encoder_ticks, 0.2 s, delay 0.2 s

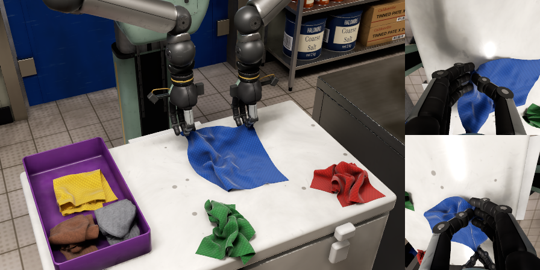R joints 116 22 -116 122 -65 7 10, 446 -84 944, 10 0 -100, -99 7 -10, 0, tips 0 -6 143, 23 4 144, 0 11 147, -23 4 145. L joints 113 25 -119 117 -64 9 -6, 456 108 918, 2 1 -100, 100 -9 2, 0, tips 0 7 143, 23 -5 144, 0 -10 146, -23 -5 144. Torso joints 716. Base. Camera 1491 -527 1780, -72 34 -60, 43 90 0
3368,2301,727,3431,1305,2126,2167,0,0,-6,143,23,4,144,0,11,147,-23,4,145,3335,2328,692,3379,1316,2149,1983,0,0,7,143,23,-5,144,0,-10,146,-23,-5,144,716,0,0,2048

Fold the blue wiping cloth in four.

3394,2311,738,3403,1293,2166,2120,0,0,0,141,23,5,144,0,3,144,-23,4,145,3386,2338,707,3378,1295,2191,1995,0,0,2,140,23,-6,144,0,-5,144,-23,-5,144,717,0,0,2048
